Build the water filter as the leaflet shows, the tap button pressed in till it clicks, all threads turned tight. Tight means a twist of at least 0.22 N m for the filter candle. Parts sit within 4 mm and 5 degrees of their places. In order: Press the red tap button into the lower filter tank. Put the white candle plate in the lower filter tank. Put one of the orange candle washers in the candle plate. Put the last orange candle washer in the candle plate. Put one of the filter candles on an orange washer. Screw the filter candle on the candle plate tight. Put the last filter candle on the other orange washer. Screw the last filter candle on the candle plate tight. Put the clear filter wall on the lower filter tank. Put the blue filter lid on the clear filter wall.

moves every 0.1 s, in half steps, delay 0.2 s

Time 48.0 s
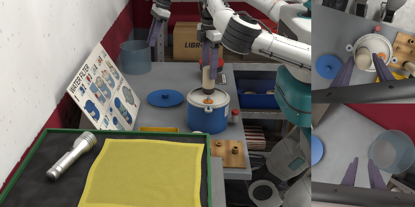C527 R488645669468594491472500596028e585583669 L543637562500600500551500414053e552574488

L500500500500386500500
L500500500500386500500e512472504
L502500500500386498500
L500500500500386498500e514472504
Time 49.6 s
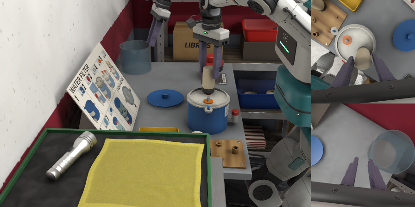C527 R488645669468594491472500596028e585583669 L542637562500600500430500571053e567551494

L500500500500476500500
hold
hold
hold
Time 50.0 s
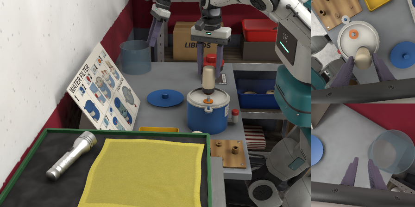C527 R488645669468594491472500596028e585583669 L543637562500600500410500543043e568549495

hold
L500500498500506500500
L500500498500534500500
L500500498500566500500
L500500498500592500500
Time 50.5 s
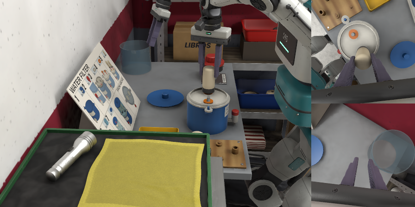C527 R488645669468594491472500596028e585583669 L543637562500600500412500548043e567550494

L500500500500608500500e476528488
L500500500500612500500
L500500500500614500500e478530490
L500500500500614500500
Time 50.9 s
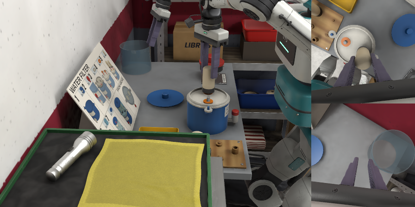C527 R488645669468594491472500596028e585584669 L543637562500600500466500594043e562557491

L500500500500614500500e480530492
L500500500500614500500
L500500500500614500500e484528496
L500500500500614500500
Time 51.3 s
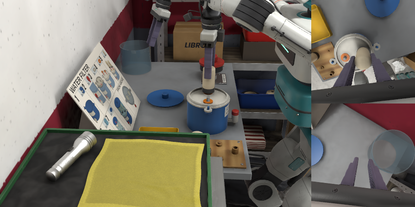C527 R488645669468594491472500596028e585584669 L543637562500600500551500586043e557564489

L500500500500614500500e486526496
L500500500500616500500
L500500500500616500500e490522498
L500500500500614500500
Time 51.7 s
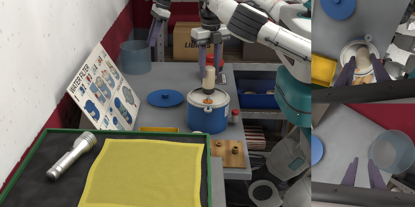C527 R488645669468594491472500596028e585583669 L543637562500600500599500517043e554570488

L500500500500614500500
L500500500500614500500e492520500
L502500500500614500500
L502500500500614500500
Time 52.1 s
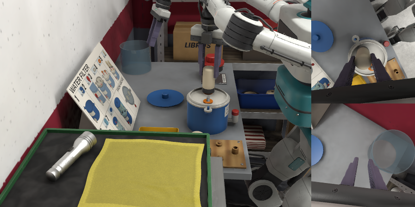C527 R488645669468594491472500596028e585584669 L542638562500600500576500435043e552575488

L502500500500614500500e494518500
L500500500500614500500
L500500500500610500500e496514498
L500500500500584500500
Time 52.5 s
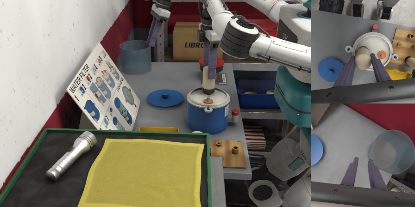C527 R488645669468594491472500596028e585583669 L543638562500600500499500400043e550580488

L500500498500552500500
L500500498500524500500
L500500498500508500500
hold
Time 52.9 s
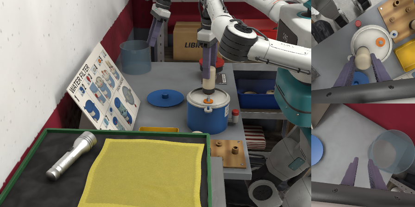C527 R488645669468594491472500596028e585584669 L543638562500600500447500415043e550581488

hold
L500500500500500500510
hold
hold
L500500498
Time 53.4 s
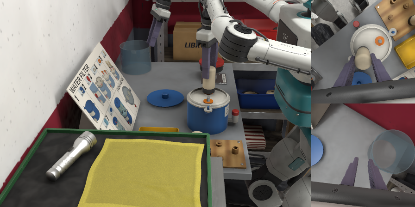C527 R488645669468594491472500596028e585584669 L543638562500600500445500416043e550581488

L500500500500494500500
L500500500500464500500
L500500500500432500500
L500500500500408500500e506480496
